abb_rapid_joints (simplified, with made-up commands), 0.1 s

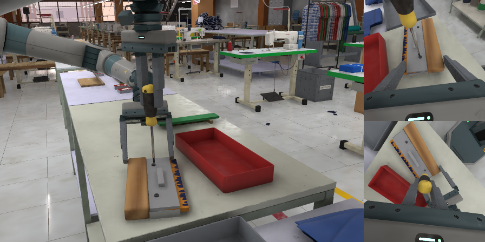R joints 109 45 -103 111 -77 86 27, 560 -233 195, 0 0 -100, -60 80 0, 31. L joints 73 14 -91 89 -77 42 -41, 551 -202 36, -15 -75 -64, -98 21 -1, 111. Torso joints 707. Base. Camera 384 -969 389, 31 90 -31, 94 -33 -2
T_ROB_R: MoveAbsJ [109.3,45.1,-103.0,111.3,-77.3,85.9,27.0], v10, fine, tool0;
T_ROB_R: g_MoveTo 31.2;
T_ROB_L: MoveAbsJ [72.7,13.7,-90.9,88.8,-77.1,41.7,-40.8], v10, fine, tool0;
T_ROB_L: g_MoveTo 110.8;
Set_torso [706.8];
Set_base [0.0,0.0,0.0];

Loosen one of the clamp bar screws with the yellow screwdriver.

T_ROB_R: MoveAbsJ [111.7,44.9,-106.2,111.1,-76.2,84.0,64.5], v150, fine, tool0;
T_ROB_R: g_MoveTo 0.0;
T_ROB_L: MoveAbsJ [72.8,13.7,-90.9,88.9,-77.2,41.6,-40.5], v10, fine, tool0;
T_ROB_L: g_MoveTo 106.7;
